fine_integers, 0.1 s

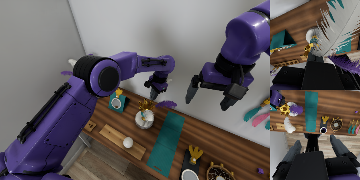R 401 -138 447, 0 0 -100, 0 -100 0, 94. L 572 26 224, -11 11 -99, -70 -71 0, 5. Base. Camera 128 19 740, 66 17 -73, 24 -97 0
40113,-13850,44729,-31416,24,-13,9400,57201,2556,22356,-28433,11661,2201,544,0,0,0

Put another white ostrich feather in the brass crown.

40106,-13869,44727,-31415,23,-17,9400,56996,2752,21776,-28436,11659,2199,578,3,-1,1
